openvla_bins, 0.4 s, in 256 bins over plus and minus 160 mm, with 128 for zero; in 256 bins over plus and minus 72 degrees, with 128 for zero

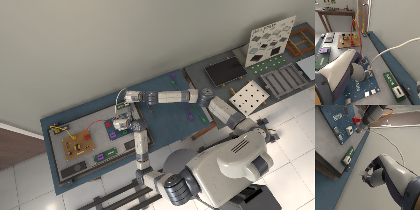R -191 -70 1127, -34 -38 86, -92 31 -23, 6, tips 15 32 124, 16 62 125, 7 45 62, -10 43 56, -22 42 51. L -263 80 1107, -32 -29 90, 91 -35 21, 4, tips 16 -34 124, 15 -62 125, 6 -45 63, -10 -42 56, -22 -42 51. Base. Camera 1166, 4 -36 -93

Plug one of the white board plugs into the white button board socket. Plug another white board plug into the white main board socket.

128 128 128 128 128 128 0 128 128 128 128 128 128 128 128 128 128 128 128 128 128 128 128 128 129 128 128 128 0 128 128 128 129 129 127 128 128 128 128 127 127 128 128 128 128 128 128
